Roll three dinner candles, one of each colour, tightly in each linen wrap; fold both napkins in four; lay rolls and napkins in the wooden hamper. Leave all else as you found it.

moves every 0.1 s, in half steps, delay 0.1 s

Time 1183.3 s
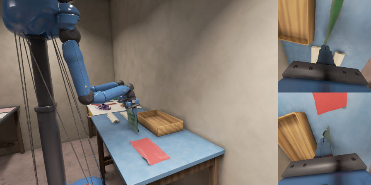C510 R489598535519598507409520463002e416546481 L466598595519598507409520463002e377546574

hold
hold
hold
hold
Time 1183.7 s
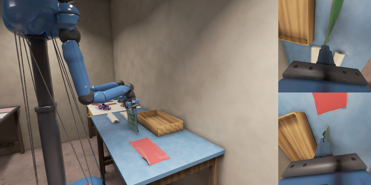C510 R489598535519598507409520463002e416546481 L466598595519598507409520463002e377546574

hold
R498502499501500498500 L496502499
R493504497 L491506496501500498500
R485510495503500495500 L484510493503500493500
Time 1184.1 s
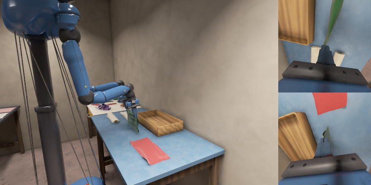C510 R489599535519598508409521463002e415546480 L466598595519598507409520463002e376546574

R480514492504500493500 L479514490504500491500
R473518488504500491500 L475518489504500491500
R471520488504500489500 L471522488504500491500
R471522488506500488500 L469524489504502491500
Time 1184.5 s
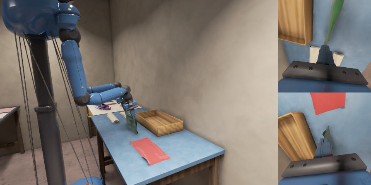C510 R484602534524597510410526464002e410547476 L461602593524597510411526463002e369547572

R469524489506500490500 L471524488504502489500
R469524489504500491500 L470524486504500491500
R471524488504500491500 L470524486504500491500
R471524488504500491500 L471524488504500491500
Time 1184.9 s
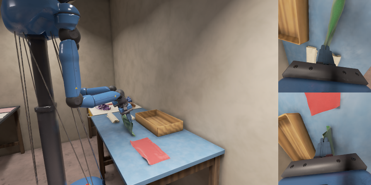C510 R478607531531594513413534465002e401547469 L455607590531594512413533465002e358547570

R470524486503500493500 L469524489504500491500
R468524487503500493500 L468526487502500491500
R468526487504500491500 L468526487503500493500
R470526486504500491500 L469524489504500493500
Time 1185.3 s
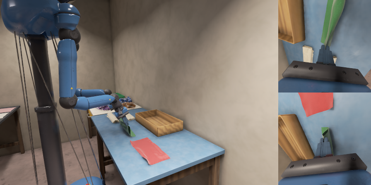C510 R471612528537592515415540466002e396546462 L448612588537592515415540466002e348546569

R471524488503500493500 L470524486502500491500
R469524489503500493500 L470524486503500493500
R468524487503500493500 L468524487503500493500
R470524486503500495500 L469524489503500493500
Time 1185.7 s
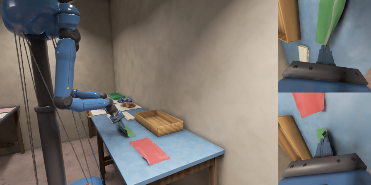C510 R464618526542589517417546467002e392545455 L441618585542589517417545467002e340544570

R470524486503500495500 L469526489503500493500
R469524489503500493500 L468526487503500493500
R468526487503500493500 L470524486503500493500
R468524487503500495500 L470524486503500493500
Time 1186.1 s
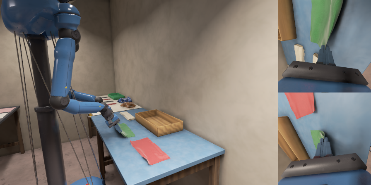C510 R457623523546587519420550468002e390543449 L434624582547586519420550468002e333542572

R468524487503500495500 L469524489
R471524488503500495500 L469524489501500496500
R471524488503500495500 L470522486503500493500
R471522488503500495500 L473520488503500493500
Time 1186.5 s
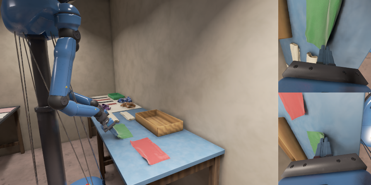C510 R451629520550584521422554469002e392542444 L427629580550584520422554468002e329540575

R475518489501498496500 L475518491
R484512493 L484514493501500498500
R491508496500500498500 L489508496
R496502499
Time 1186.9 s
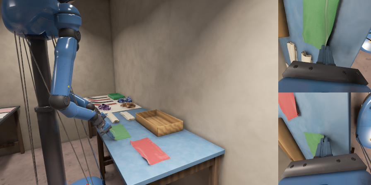C510 R445633518552582522424557469002e395541441 L422633577553582521424557469002e328539580

R498500500 L498500499
hold
L500500500
R500500500502500500510 L500500500500500500510
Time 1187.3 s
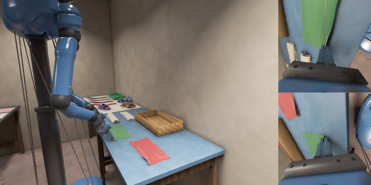C510 R445633518553582522424557469002e396541441 L422633577553582522424557469002e327539581

R500498500502500500504 L500500500500500500504
R498498499500500500507 L498498500500500500507
R498498499 L498496500
R498496499500500500503 L498496500500500500503
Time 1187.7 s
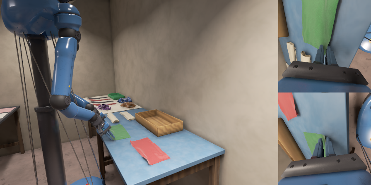C510 R445633518553582522424557469012e396541440 L422633577553582521424557469012e327539581

R498494499 L498496499
R498494499500502500504 L498496499500500500515
L498496500
R498498500 L500496500
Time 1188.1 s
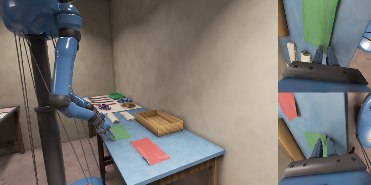C510 R444632518553582522424557470018e397541439 L421632577553582522424557469017e327538582

hold
hold
hold
R498494499 L498494499
R493484496499500502507 L493486496499500502507
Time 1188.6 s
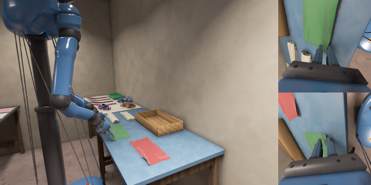C510 R444632518553582522424557470018e397541439 L421632577553582521424557469017e326538582

R488474493496500507500 L486474493497502507500
R488464491496500509512 L486464491498502509512
R497460486499506513500 L488462491499506513500
R509464484501512514516 L495464489501512514504
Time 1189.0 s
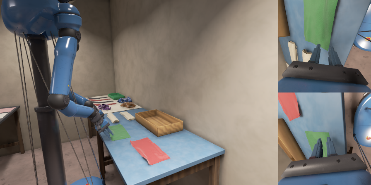C510 R442627516550585520421553469018e396539436 L419627576550584520421554469029e323537583

R524470480503518514500 L506472488503518514500
R538478477503524514519 L515480486503524514504
R544482475505526513500 L519486485506526515500
R546482477505526513509 L520486487508528515503
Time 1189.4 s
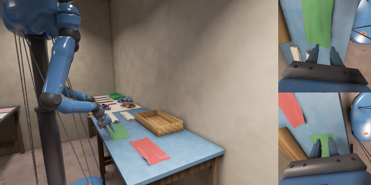C510 R445620512543589516414546479024e386538437 L419621573544589516414546479038e323537582

R548482477505528513500 L522486487508528515500
R548482477508528515504 L522488487506528515504
R547484475508528515500 L522488487505528513500
R547484475505528513503 L520486489505526513503
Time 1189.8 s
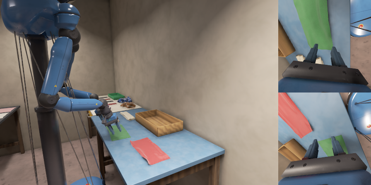C510 R457616506535593512406535502045e378540448 L424618570535593512407535503044e328539579

R546484477505528513500 L520486487508526515500
R546484475505528513500 L522488487508528515500
R546488475505528513500 L520492487505528513500
R546494475503528512500 L520496487503528514500
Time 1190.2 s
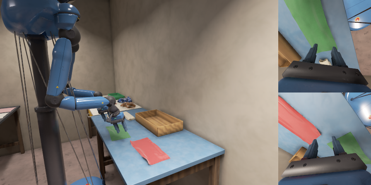C510 R467613501527596510406524524048e380543459 L428615567528596510406525524047e335542577

R546500475500530510500 L521498485503530512500
R546504475500530510503 L521502483502530510503
R546506475500528510500 L521506483500530510500
R546508475500528510500 L521506483500530510500
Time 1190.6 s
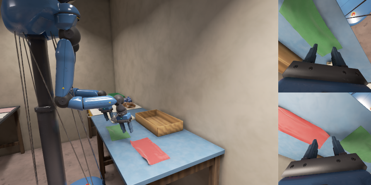C510 R476612496522597507411517542048e389546467 L432614564522597507411517543047e343544576

R546508475500530508500 L521504483500530508500
R546508475500530508500 L521504483500530508500
R544508475498528511500 L519506485500530510500
R544508477498528511500 L521506483500530510500
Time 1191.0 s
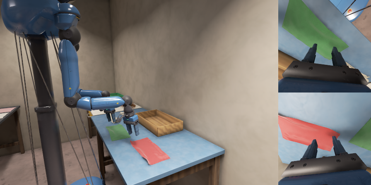C510 R487614490515599503423509563051e401547471 L437616560515599503424510565050e351546574

R544508477500530508500 L521506485500530510500
R546508475500530508500 L519506485500530510500
R546508475500528508500 L519504483500530508500
R544508477500528508500 L519504483500530508500
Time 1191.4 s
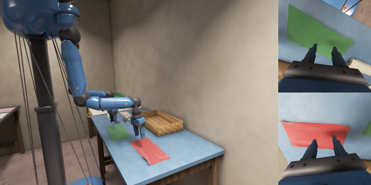C510 R497616485508600501439504579051e414547473 L442617557508600500441504580050e360547572

R539506481500526508500 L517504486500526508500
R533504482500522508500 L516504488500522508500
R524504486499516504500 L511502493501516506500
R515502492500510502500 L507500496500510502500
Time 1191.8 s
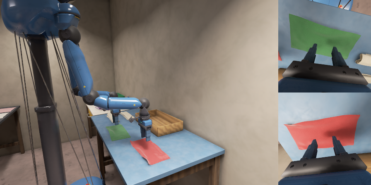C510 R506618480501600500455501589051e427544473 L446618553501600499458501591050e368547571

R505500497 L501500498
hold
L498500500500500500500
hold
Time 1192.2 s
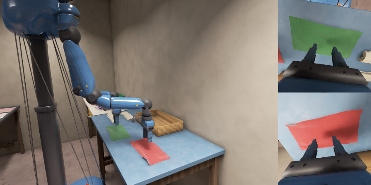C510 R508619479500600500459500591051e429544473 L447619553500600500462500593050e369547570

hold
L502504500
L500512500
L500522500
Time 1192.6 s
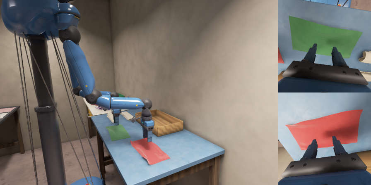C510 R508619479500600500459500591051e429544473 L447619553500600500462500593050e370547570

L500532502
L500542502
L500546502
L502542501
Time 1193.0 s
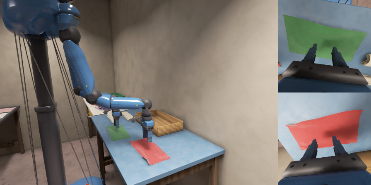C510 R508618479500600500459500591051e429544473 L447626553500600500462500593050e371547570

L502536501500500500500
L500524502
L500514500
L500506500
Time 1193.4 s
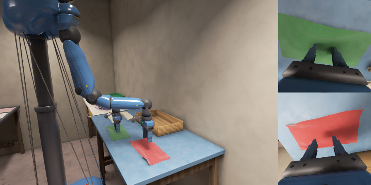C510 R508619479500600500459500591051e429544473 L447634554500600500463500593050e374546569

hold
hold
L500500500
L500502500
L500504500
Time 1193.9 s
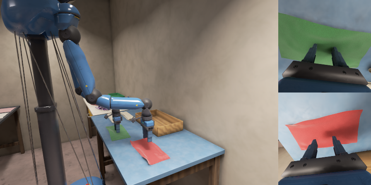C510 R508619479500600500459500591051e429544473 L447635554500600500462500593050e375546569

hold
hold
L500502500
L500504500500500500494
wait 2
L500504500
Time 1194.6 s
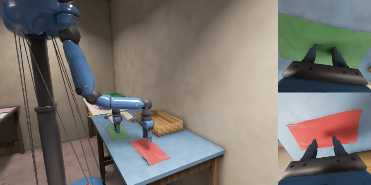C510 R507618479500600500459500591051e429544473 L447636554500600500462500593051e375546569

hold
L498506500500500500497
hold
L498504500
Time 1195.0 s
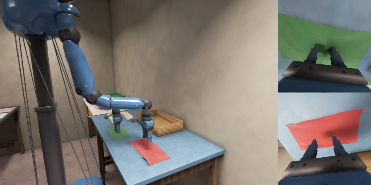C510 R508618479500600500459500591051e429544473 L447636554500600500462500593042e375546569

L498504500500500502494
hold
L498506500500500500497
hold
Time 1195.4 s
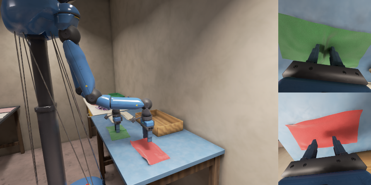C510 R508619479500600500459500591051e429544473 L447636554500600500462500593036e375546569

L498504500500500500494
hold
hold
hold
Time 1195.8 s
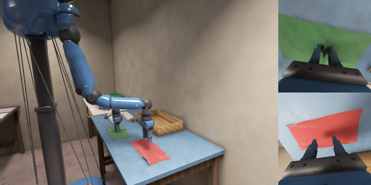C510 R508619479500600500459500591051e429544473 L447636553500600500462500593028e375546569

L498506500500500500494
hold
L498504500500500502497
hold
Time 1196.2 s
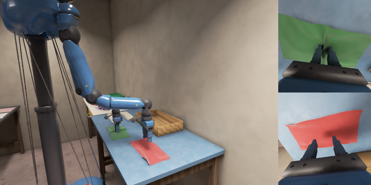C510 R507618479500600500459500591051e429544473 L447636553500600500462500593020e375546569

L498506500500500500494
hold
L498504500
hold
L499506502500500500495
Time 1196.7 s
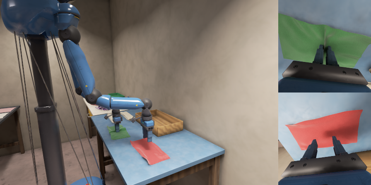C510 R508618479500600500459500591051e429544473 L447636553500600500462500593014e375546569

hold
L498504500500500500497
hold
L499506502500500502504
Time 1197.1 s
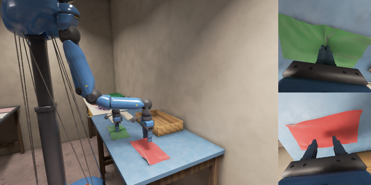C510 R507618479500600500459500591051e429544473 L447636553500600500462500593004e375546569

hold
L498504500500500500497
hold
L498506500500500500497
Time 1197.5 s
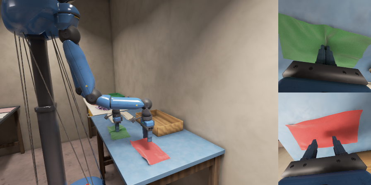C510 R507618479500600500459500591051e429544473 L447636553500600500462500593006e375546569

hold
hold
L497504503
hold
hold
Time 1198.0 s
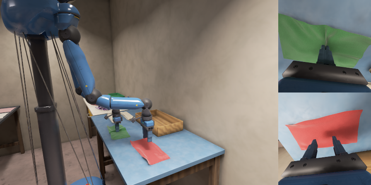C510 R508618479500600500459500591051e429544473 L447636553500600500462500593002e375546569

hold
L498506500
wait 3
L498500500
L499496502
L499490502
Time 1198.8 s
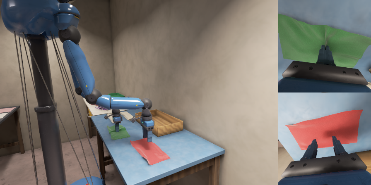C510 R508619479500600500459500591051e429544473 L447635553500600500462500593002e375546569

L498480500
L498474500
L498472500500502500500
L498470500
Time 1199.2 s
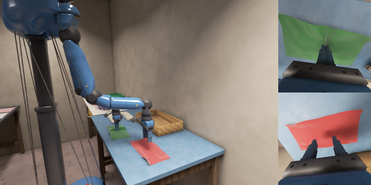C510 R508618479500600500459500591051e429544473 L447632554500600500462500593002e373546569

L500470500
L500474500
L500478500
L500484500
